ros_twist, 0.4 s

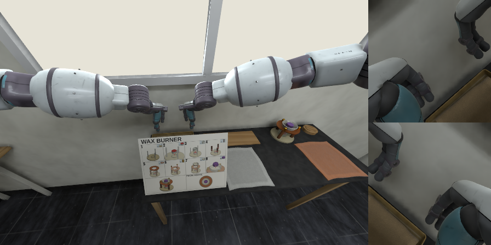R 678 -83 225, -3 -1 -100, 98 19 -3, 50, tips 21 23 153, 30 93 155, 6 93 155. L 675 87 226, -2 0 -100, -98 18 2, 50, tips 21 -23 153, 30 -93 155, 6 -93 155. Base. Head -5 42. Camera 160 -6 692, 74 -7 -67, -9 -100 0

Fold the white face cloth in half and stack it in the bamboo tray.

right_twist: {linear: {x: 0.000, y: 0.000, z: 0.001}, angular: {x: 0.00, y: 0.00, z: 0.00}}
right_gripper: {position: 0.050}
right_thumb: {thumb_x: 0.000, thumb_y: 0.000, thumb_z: 0.000}
right_index: {index_x: 0.000, index_y: 0.000, index_z: 0.000}
right_middle: {middle_x: 0.000, middle_y: 0.000, middle_z: 0.000}
left_twist: {linear: {x: 0.001, y: -0.001, z: 0.000}, angular: {x: 0.00, y: 0.00, z: 0.00}}
left_gripper: {position: 0.050}
left_thumb: {thumb_x: 0.000, thumb_y: 0.000, thumb_z: 0.000}
left_index: {index_x: 0.000, index_y: 0.000, index_z: 0.000}
left_middle: {middle_x: 0.000, middle_y: 0.000, middle_z: 0.000}
cmd_vel: {linear: {x: -0.005, y: -0.094}, angular: {z: 0.000}}
head: {pan: 0.00, tilt: 0.00}
